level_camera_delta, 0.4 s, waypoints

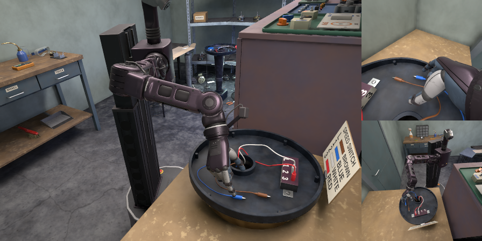R 111 455 464, 50 86 -11, -43 14 -89, 48, tips 12 -2 104, 12 81 105, 5 36 62, -8 34 56, -18 33 50. Base. Camera 575, -4 51 86, 100 7 0

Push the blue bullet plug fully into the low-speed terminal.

R499504496497497501482t501513486i501486487m500500500r500500499l500500500 B500500500
